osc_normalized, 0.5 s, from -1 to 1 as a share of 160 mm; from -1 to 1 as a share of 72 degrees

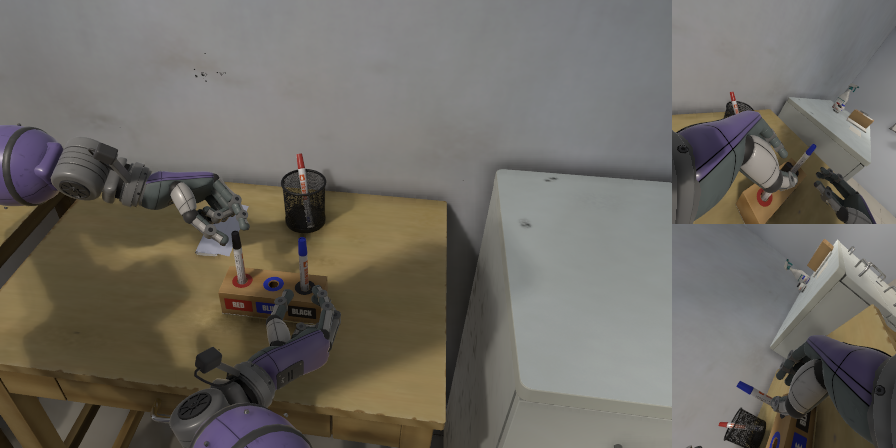R 549 48 840, 54 84 0, 84 -54 -5, 25, tips 15 27 124, 24 67 126, 6 66 125, -10 40 67. L 507 174 900, 24 -83 -50, -96 -29 2, 13, tips 15 -27 125, 15 -67 126, 7 -43 73, -10 -40 66. Base. Camera 280 -439 1428, 43 64 -63, 83 -56 0

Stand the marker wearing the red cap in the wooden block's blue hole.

[0.000, 0.000, 0.000, 0.000, 0.000, 0.000, 0.48, 0.000, 0.000, 0.000, 0.000, 0.000, 0.000, 0.000, 0.000, 0.000, 0.000, 0.000, 0.000, 0.174, 0.215, 0.150, 0.004, 0.121, 0.138, 0.73, 0.000, 0.000, 0.000, 0.000, 0.000, 0.000, 0.000, 0.000, 0.000, 0.000, 0.000, 0.000, 0.000, 0.000, 0.000]
